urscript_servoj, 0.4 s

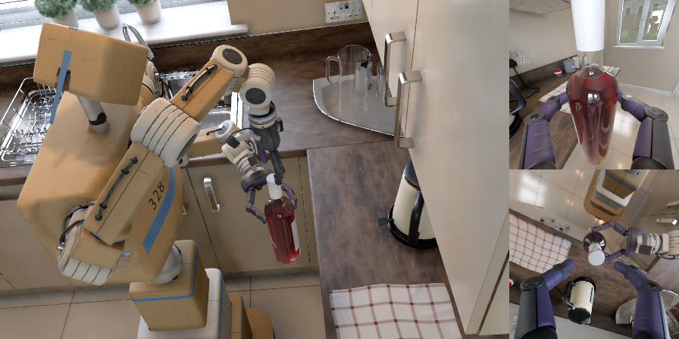R joints 140 -13 -115 71 -71 57 60, 365 -15 392, 0 0 -100, -39 92 0, 60, tips 0 -38 146, 0 38 147. L joints 1 7 -12 119 -57 -19 118, 364 -9 228, 44 -89 -15, -90 -44 0, 66, tips 0 40 146, 0 -43 147. Torso joints 672. Camera 441 -826 1221, -10 70 -71, 99 0 -14
servoj([2.4349, -0.2330, -2.0103, 1.2440, -1.2401, 0.9946, 1.0498]) # right
rq_move(134) # right
set_thumb([0.000, -0.038, 0.146]) # right
set_index([0.000, 0.038, 0.147]) # right
servoj([0.0218, 0.1305, -0.2056, 2.0700, -0.9948, -0.3334, 2.0574]) # left
rq_move(122) # left
set_thumb([0.000, 0.040, 0.146]) # left
set_index([0.000, -0.043, 0.147]) # left
set_torso([0.672])

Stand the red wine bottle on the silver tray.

servoj([2.5629, -0.1271, -2.0129, 1.3727, -1.2276, 1.0721, 1.0573]) # right
rq_move(133) # right
set_thumb([0.000, -0.039, 0.146]) # right
servoj([-0.0615, 0.1411, -0.1125, 2.1520, -0.9546, -0.3591, 2.0623]) # left
rq_move(151) # left
set_thumb([0.000, 0.014, 0.140]) # left
set_index([0.000, -0.005, 0.136]) # left
